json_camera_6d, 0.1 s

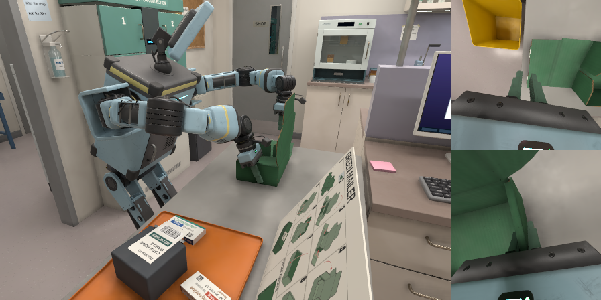R 127 105 972, 38 90 21, -39 36 -85, 9. L 271 -111 1285, 0 92 39, -52 33 -79, 16. Base. Camera 506, -1 -92 -40
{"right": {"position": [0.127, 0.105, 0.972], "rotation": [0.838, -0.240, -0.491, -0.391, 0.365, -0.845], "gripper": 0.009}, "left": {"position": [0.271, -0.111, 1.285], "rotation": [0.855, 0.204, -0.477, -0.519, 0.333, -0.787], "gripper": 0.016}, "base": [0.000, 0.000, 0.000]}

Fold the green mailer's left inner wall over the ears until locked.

{"right": {"position": [0.127, 0.109, 0.974], "rotation": [0.829, -0.254, -0.499, -0.397, 0.363, -0.843], "gripper": 0.000}, "left": {"position": [0.277, -0.094, 1.307], "rotation": [0.919, 0.154, -0.364, -0.395, 0.358, -0.846], "gripper": 0.016}, "base": [0.000, 0.000, 0.000]}
